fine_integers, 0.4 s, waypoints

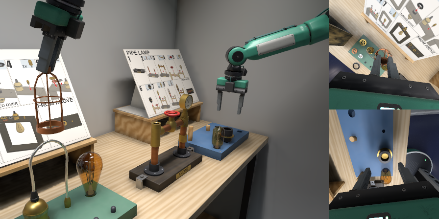R 503 -259 171, 1 0 -100, -87 -48 -1, 70. L 407 406 359, 20 28 -94, 81 -58 0, 17. Base. Camera -175 481 427, 81 -52 -27, -53 -85 5
50271,-25913,17056,-27037,15930,-91,6975,40654,40583,35939,-26162,-13497,-4652,1657,0,0,0

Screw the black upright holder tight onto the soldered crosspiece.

50272,-26279,9019,-29649,10210,-123,6975,40668,40653,35920,-26170,-13503,-4650,0,4,-1,-3
